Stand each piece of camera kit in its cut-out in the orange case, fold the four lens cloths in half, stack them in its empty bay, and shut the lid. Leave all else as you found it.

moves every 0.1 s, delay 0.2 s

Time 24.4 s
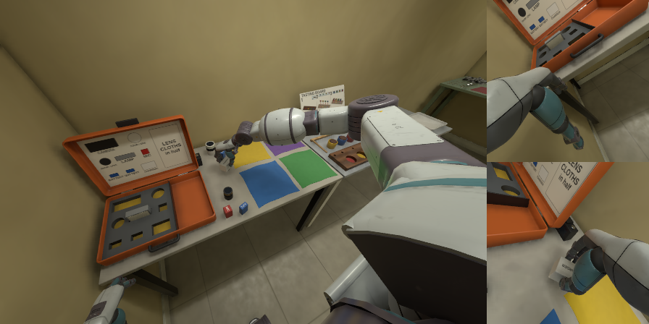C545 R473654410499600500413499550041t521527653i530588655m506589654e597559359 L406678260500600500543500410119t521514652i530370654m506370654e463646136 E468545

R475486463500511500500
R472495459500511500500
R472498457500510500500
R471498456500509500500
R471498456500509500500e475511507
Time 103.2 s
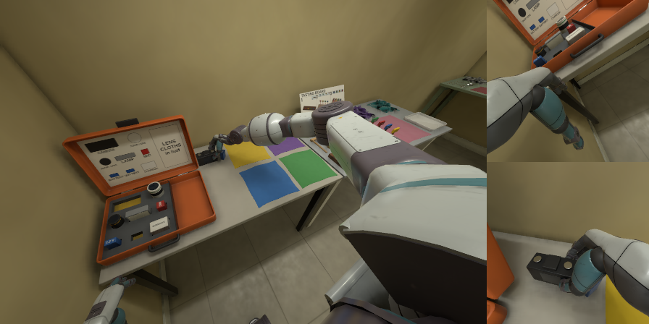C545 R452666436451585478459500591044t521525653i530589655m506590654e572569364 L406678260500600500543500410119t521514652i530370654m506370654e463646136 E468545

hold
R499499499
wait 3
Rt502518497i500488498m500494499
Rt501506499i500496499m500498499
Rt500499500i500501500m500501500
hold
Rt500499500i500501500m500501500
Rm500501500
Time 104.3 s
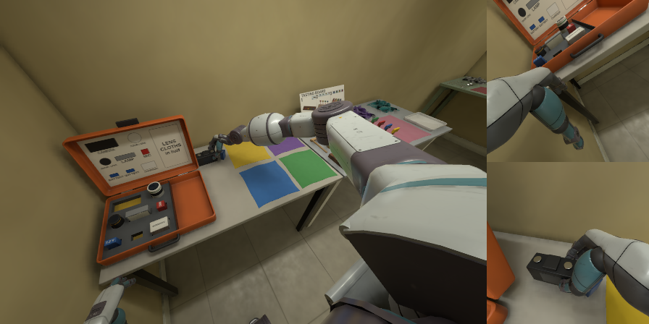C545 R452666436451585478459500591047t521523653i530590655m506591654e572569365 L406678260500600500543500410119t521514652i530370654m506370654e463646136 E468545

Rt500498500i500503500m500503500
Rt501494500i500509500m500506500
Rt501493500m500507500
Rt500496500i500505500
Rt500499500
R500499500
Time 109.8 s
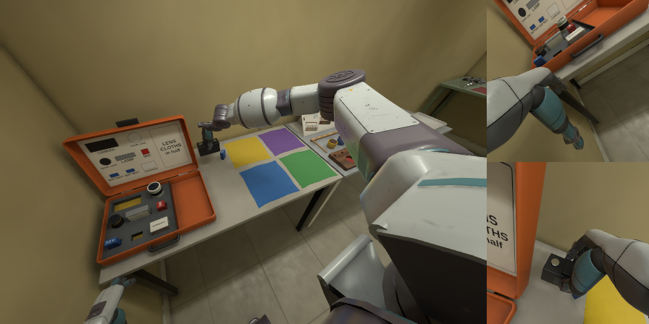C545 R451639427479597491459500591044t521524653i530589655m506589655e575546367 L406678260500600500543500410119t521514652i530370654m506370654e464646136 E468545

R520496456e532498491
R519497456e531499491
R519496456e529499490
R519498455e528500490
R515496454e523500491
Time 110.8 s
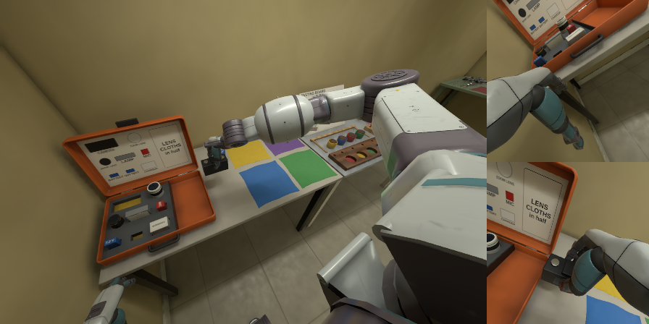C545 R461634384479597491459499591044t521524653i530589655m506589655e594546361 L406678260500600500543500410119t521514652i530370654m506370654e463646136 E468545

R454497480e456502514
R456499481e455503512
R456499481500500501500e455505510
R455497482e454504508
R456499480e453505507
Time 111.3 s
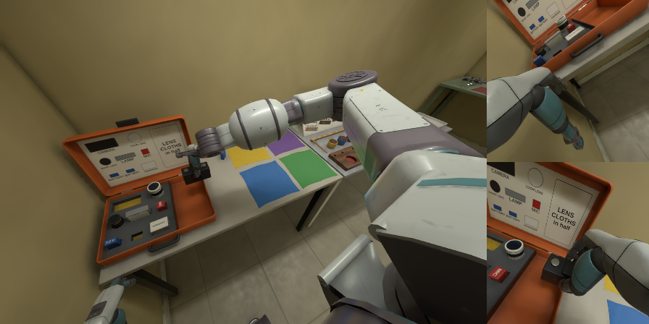C545 R440635373479597491459500591044t521524653i530589655m506589655e573548368 L406678260500600500543500410119t521514652i530370654m506370654e463646136 E468545

R456499481e453504505
R456498481
R456498481
R456498481
R456499481
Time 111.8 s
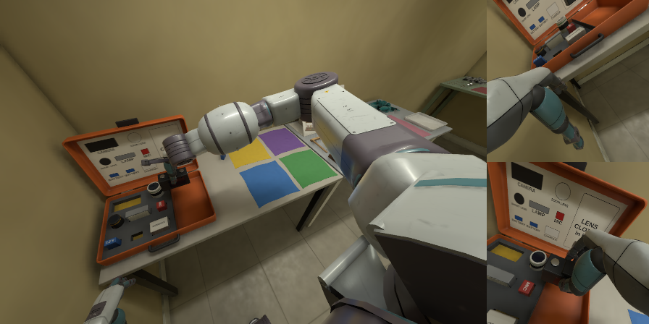C545 R417635363479597490459500591044t521524653i530589655m506589655e549551370 L406678260500600500543500410119t521514652i530370654m506370654e464646136 E468545

R456498481
R456499481e453502493
R456498481e453501491
R456498481
R456499481
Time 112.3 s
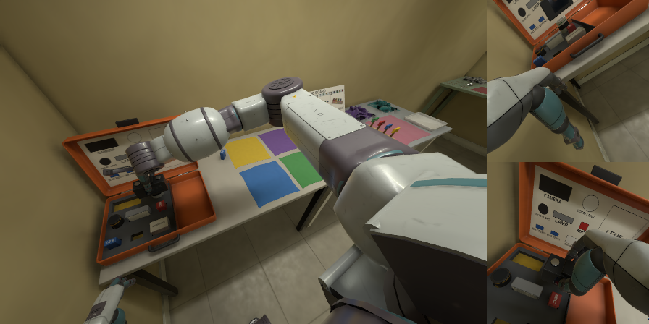C545 R395635354479597491459500591044t521524653i530589655m506589655e525553367 L406678260500600500543500410119t521514652i530370654m506370654e464646136 E468545

R455499483
R455501488
R455505494
R458512505
R463518514
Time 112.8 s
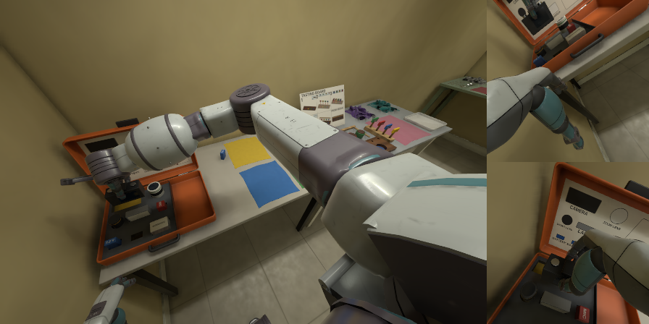C545 R369637347480597490459500591044t521524653i530589655m506589655e503556359 L406678260500600500543500410119t521514652i530370654m506370654e464646136 E468545

R475525516
R487529511
R496525505
R500519502
R501510501
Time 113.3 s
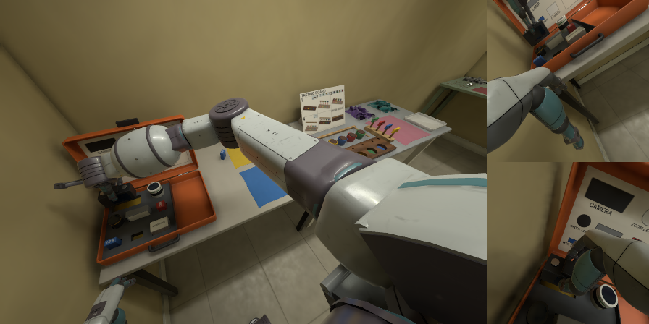C545 R360649351480597490459501591044t521524653i530589655m506589655e492564353 L406678260500600500543500410119t521514652i530370654m506370654e464646136 E468545

R501505500
hold
R501500500
hold
hold
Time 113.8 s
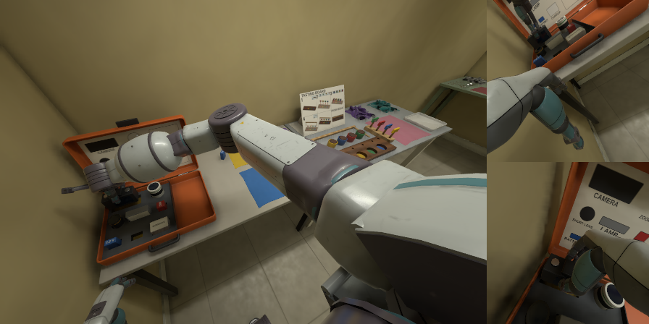C545 R360652352479597491459500591044t521524653i530589655m506589655e492566352 L406678260500600500543500410119t521514652i530370654m506370654e464646136 E468545

hold
R500500500
R500501500
R500504500
R500504500
R501504500
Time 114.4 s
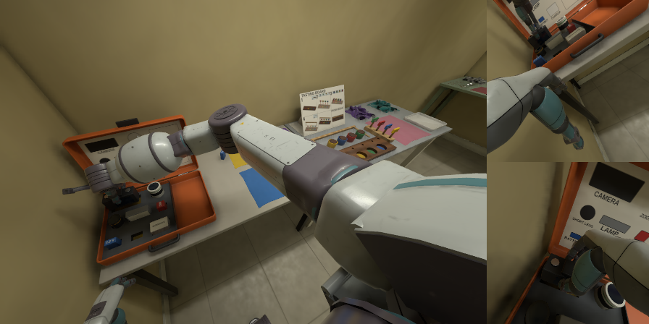C545 R360653352479597491459500591044t521524653i530589655m506589655e492566352 L406678260500600500543500410119t521514652i530370654m506370654e464646136 E468545

R501502500
hold
hold
R500499500
hold
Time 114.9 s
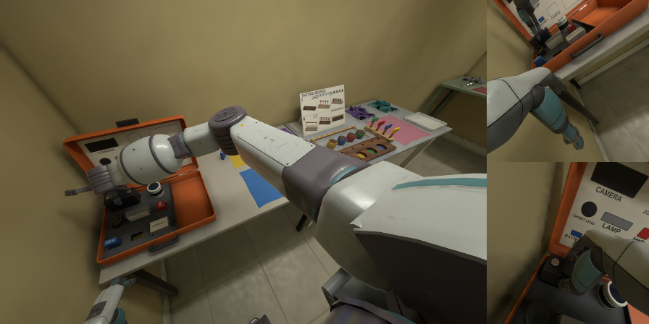C545 R360655352479597491459500591044t521524653i530589655m506589655e492567352 L406678260500600500543500410119t521514652i530370654m506370654e464646136 E468545

R500499500
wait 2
R500499500
R501502500
R501504500
R501505500
R500504500
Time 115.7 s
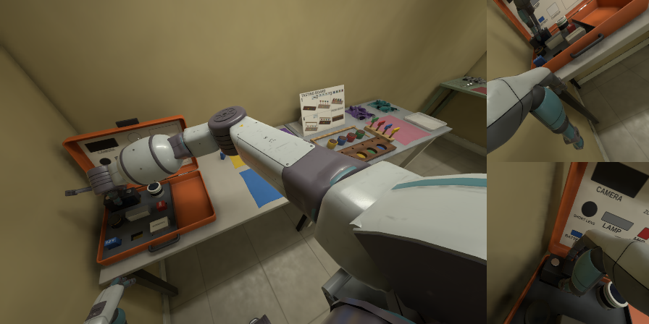C545 R360656352479597491459500591044t521524653i530589655m506589655e492568352 L406678260500600500543500410119t521514652i530370654m506370654e464646136 E468545

R501505500
R501505499
R501505499
R500504500
R500504500
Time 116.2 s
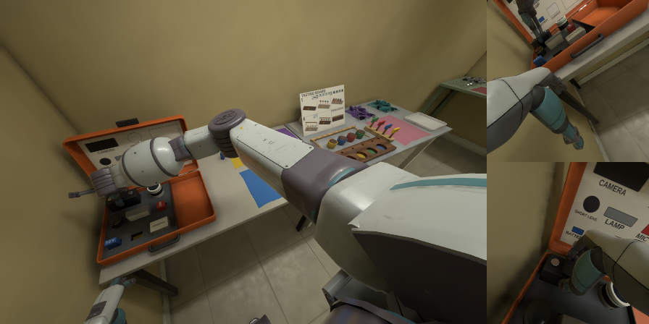C545 R360659352479597491459500591044t521524653i530589655m506589655e492570351 L406678260500600500543500410119t521514652i530370654m506370654e464646136 E468545

R500504500
R500504500
R501503501
R501502500t501527494m501490497
hold
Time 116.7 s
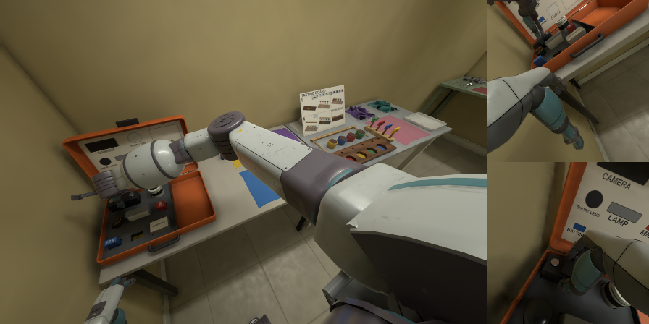C545 R360661352479597491459500591044t521524653i530589655m506589655e491571350 L406678260500600500543500410119t521514652i530370654m506370654e463646136 E468545

R500499500
hold
hold
hold
hold
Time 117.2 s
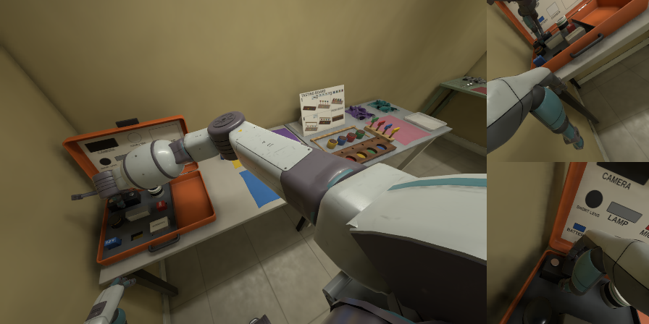C545 R360661352479597491459500591044t521524653i530589655m507589654e491571350 L406678260500600500543500410119t521514652i530370654m506370654e464646136 E468545

hold
R500500500t501519496i500488497m500493498
Rt500506499i500496499m500498499
Rt500499500i500501500m500501500
hold
Rt500499500i500501500m500501500
hold
Rt500497500i500503500m500503500
Rt500495500i500507500m500506500
Rt500496500i500506500m500506500
Rt500499500i500503500m499505500
Rt500501500m499504500
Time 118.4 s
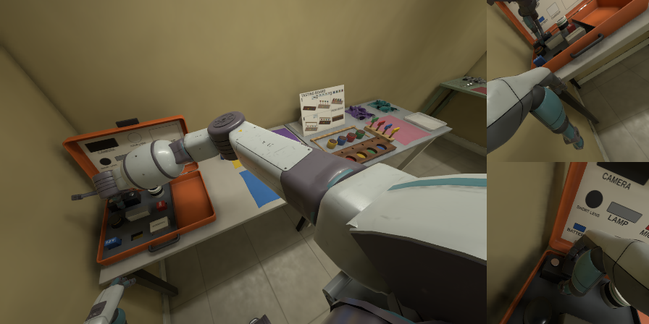C545 R360661352479597491459500591057t521518653i530596655m506595654e491571350 L406678260500600500543500410119t521514652i530370654m506370654e463646136 E468545

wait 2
R500492501
R500483501
R500470500
R503464498500500499500m500498500
R513459495
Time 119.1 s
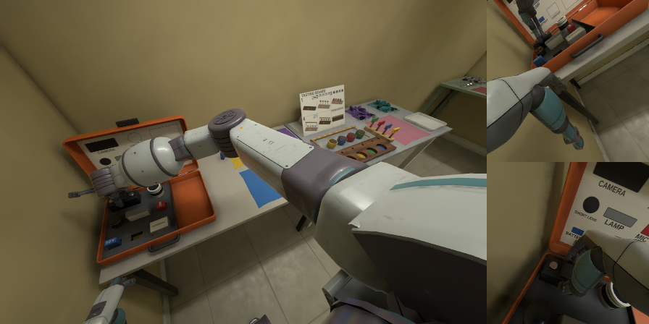C545 R360653352479597491459500591058t521519653i530597655m506599654e492568352 L406678260500600500543500410119t521514652i530370654m506370654e463646136 E468545

R524460492500499498500
R536470488501499498500m500499500
R544479486501499497500
R549487488
R550490492500499497500
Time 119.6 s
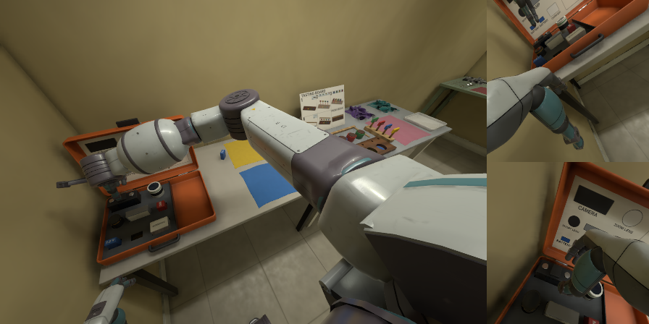C545 R373638348481598493458499591057t521519653i530597655m506597654e503556360 L406678260500600500543500410119t521514652i530370654m506370654e463646136 E468545

R551492497
R551493502500499497500
R551495509500499497500
R551496514500498497500
R551497517500498498500
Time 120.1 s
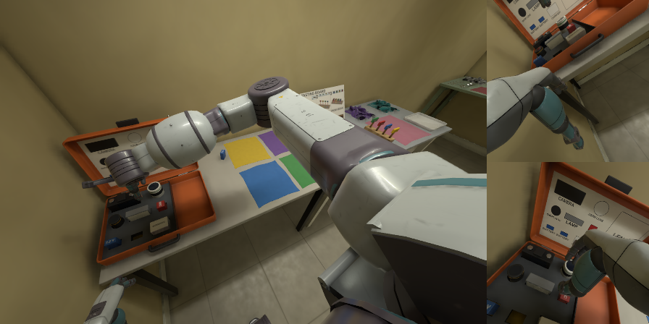C545 R399633347484599494457499590057t521519653i530597655m506597654e524551367 L406678260500600500543500410119t521514652i530370654m506370654e463646136 E468545

R550497518500498498500
R549497518500498498500e551489504
R549496517e551488502
R549495517500498499500
R549497517500498498500
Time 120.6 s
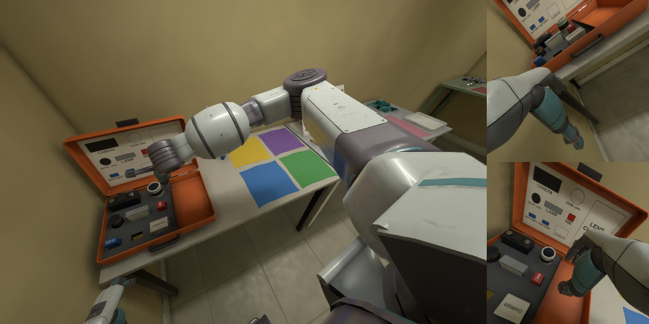C545 R424632356487599494454499589057t521519653i530597655m506597654e551546370 L406678260500600500543500410119t521514652i530370654m506370654e463646136 E468545

R549496518
R549496518500499499500
R549497518500498499500e553491489
R549496517500498498500
R549496517
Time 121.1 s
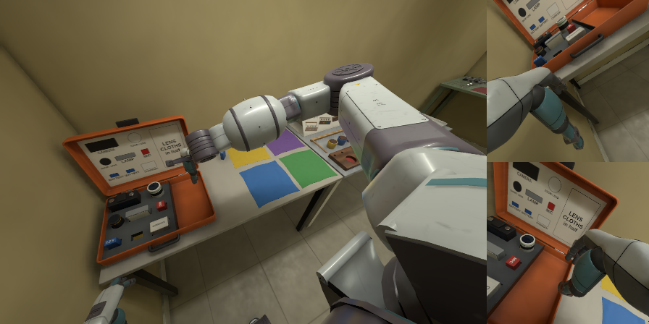C545 R449630365488599494451499587057t521519653i530597655m506597654e578543367 L406678260500600500543500410119t521514652i530370654m506370654e463646136 E468545

R549496518501499499500
R549496518501498499500
R549496518e548493477
R549496518500499498500
R547496517500499498500
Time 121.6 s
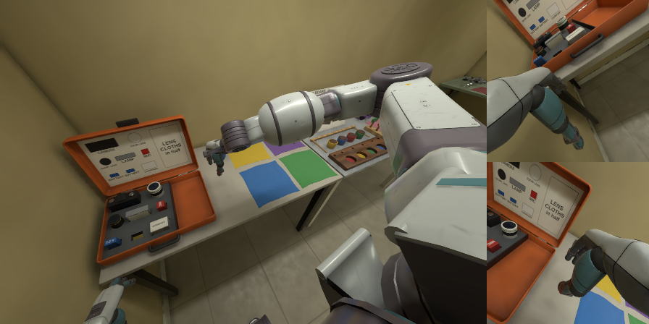C545 R474628374490599495449499586057t521519653i530597655m506597654e605541357 L406678260500600500543500410119t521514652i530370654m506370654e463646136 E468545

R544496515500498499500
R539498513500499499500
R530498511500499499500
R520499508
R511499505
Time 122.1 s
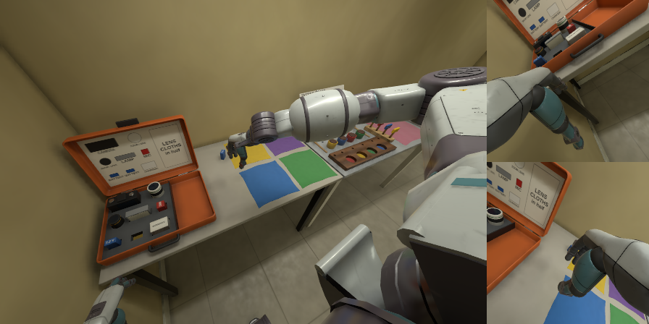C545 R495626381492600495447500585057t521519653i530597655m506597654e624540344 L406678260500600500543500410119t521514652i530370654m506370654e463646136 E468545

R505500502
R502499501
hold
hold
hold
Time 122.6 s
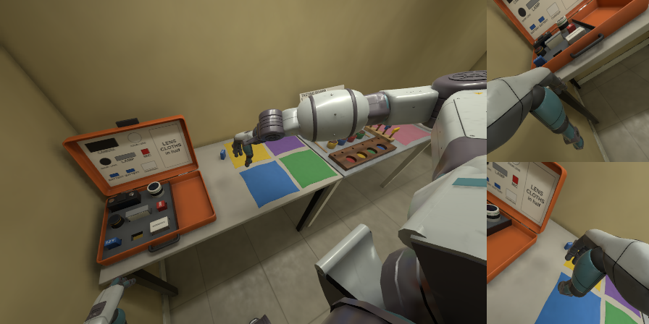C545 R498625383493600495447500585057t521519653i530597655m506597654e627540342 L406678260500600500543500410119t521514652i530370654m506370654e463646136 E468545

hold
R499501499
R498502497498500501500
R496503494496500502500
R495504492495501503500
R493505489493502504500
R492505487492502505500
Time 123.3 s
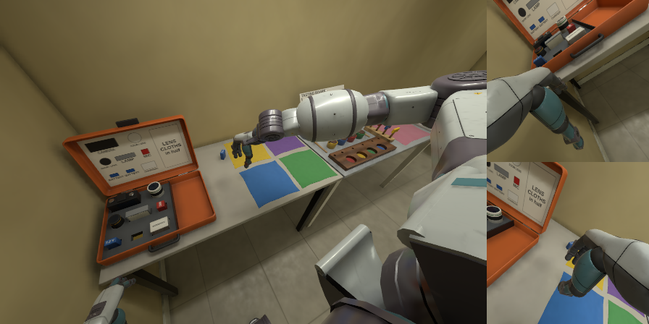C545 R497627380490599490447503585057t521519653i530597655m506597654e627541342 L406678260500600500543500410119t521514652i530370654m506370654e463646136 E468545

R490505486490502506500
R488505484488502507500
R486505482487503508500
R485504480486504509500
R484503479484505509500
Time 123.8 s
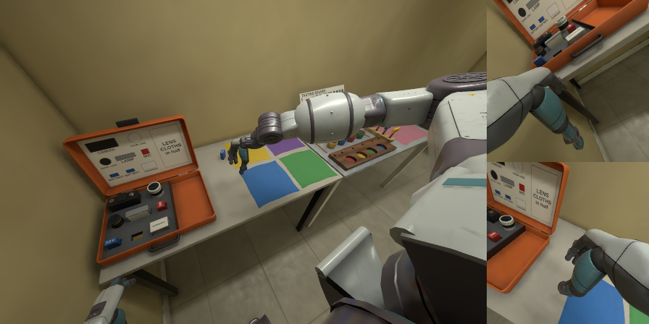C545 R491629372479594474450513586057t521519653i530597655m506597654e626542343 L406678260500600500543500410119t521514652i530370654m506370654e463646136 E468545

R483501479482506510500
R482500479481507511500
R480497479480508512500
R479495481479509512500
R479493483478510513500
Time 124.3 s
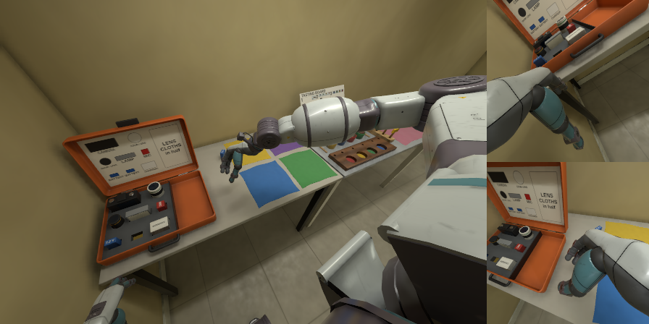C545 R481628360460577450456531584057t521519653i530597655m506597654e624544344 L406678260500600500543500410119t521514652i530370654m506370654e463646136 E468545

R479492486477512513500
R478490489476514513500
R478488493475515513500
R479487498474516514500
R481487504473518514500
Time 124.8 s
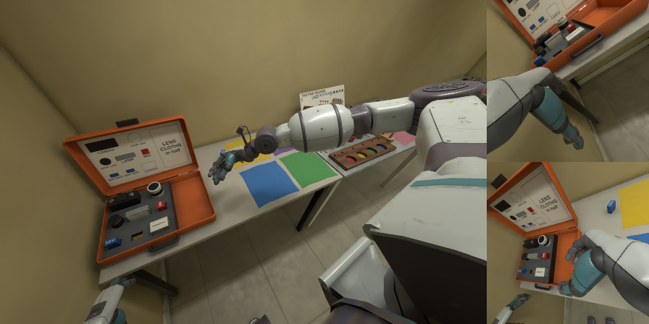C545 R469622353434541438464555575057t521519653i530597655m506597654e622548346 L406678260500600500543500410119t521514652i530370654m506370654e463646136 E468545

R483489511473520513500
R485491516472521512500
R487493521472523512500
R489497526471524512500
R491500530471526512500
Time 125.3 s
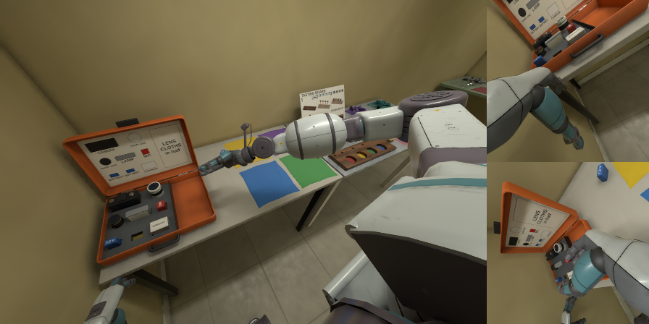C545 R459615360410497457471580553057t521519653i530597655m506597654e620555346 L406678260500600500543500410119t521514652i530370654m506370654e463646136 E468545

R493505532470528511500e491513504
R493507533469530512500e488514505
R492512531468532512500e485522505
R490511526469533513500e481528505
R489511521470532513500e478531506
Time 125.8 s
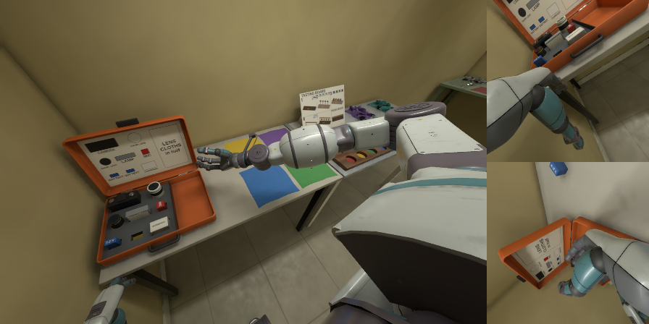C545 R454616380408467521470594516057t521519653i530597655m506597654e616564348 L406678260500600500543500410119t521514652i530370654m506370654e463646136 E468545

R489506520471532514500e475534505
R491502524471532515500e474536503
R496496532472532516500e476535500
R503492540474531516500e479531499
R509490544475529516500e483527498
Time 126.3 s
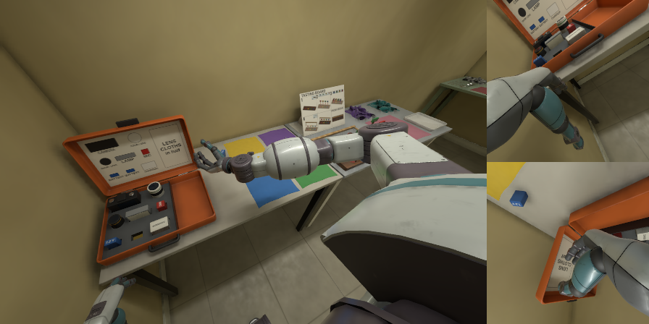C545 R452619394440473575451587493057t521519653i530597655m506597654e604581349 L406678260500600500543500410119t521514652i530370654m506370654e463646136 E468545

R514489545476527516500e485524497
R517490543477526517500e487522496
R520493538477525517500e488521495
R522498533476524516500e489521494
R524500528476522516500e491520493
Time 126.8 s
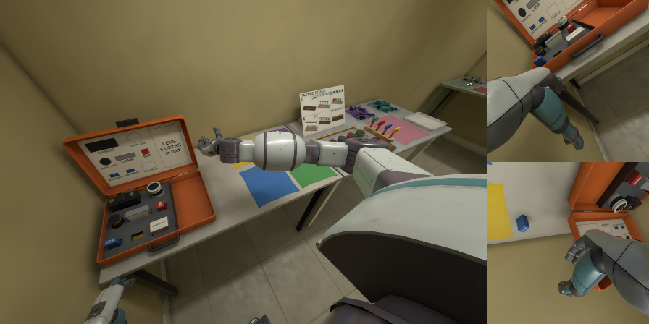C545 R462616417486501599425565489057t521519653i530597655m506597654e597592348 L406678260500600500543500410119t521514652i530370654m506370654e463646136 E468545

R524503523476521516500e492520492
R525505517476521515500e492520491
R525507513476520515500e492519491
R524508509477519514500e493519491
R524510506477518514500e494519490
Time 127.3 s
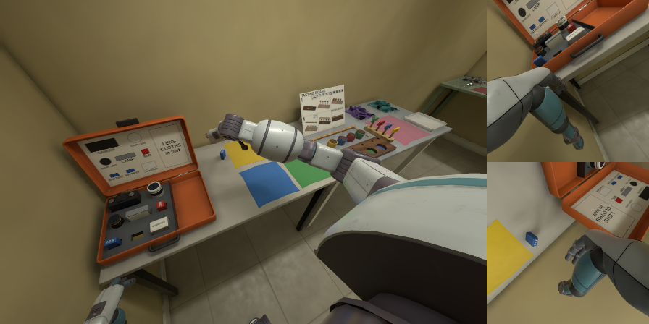C545 R475620427516544588408538498057t521519653i530597655m506597654e593602344 L406678260500600500543500410119t521514652i530370654m506370654e463646136 E468545

R523508503478516513500e495517490
R522507501479515513500e496516490
R521508498479514512500e496516490
R520508497480513512500e496515490
R519506496481512511500e497513490
